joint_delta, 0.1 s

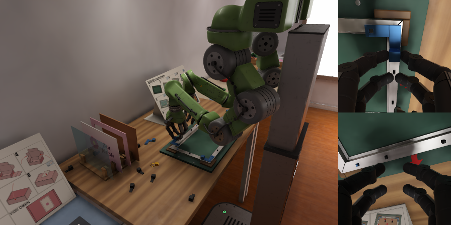R joints -32 -20 44 98 101 164 59, 373 -35 77, 8 -3 -100, 24 97 -1, 24, tips 18 -20 147, 18 20 147, -18 20 147, -18 -20 146. L joints -17 -47 73 85 131 140 -34, 349 95 70, 0 -9 -100, 100 2 0, 12, tips 19 14 147, 18 -15 147, -18 -8 145, -18 9 145. Torso joints 732. Base. Camera -189 880 668, 54 -72 -44, -81 -58 -3

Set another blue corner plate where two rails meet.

R500500500500500500500499t500500500i500500500m500499500r500500500 L499506496495501498502488t500497499i500504499m500499501r500501500 B500500500
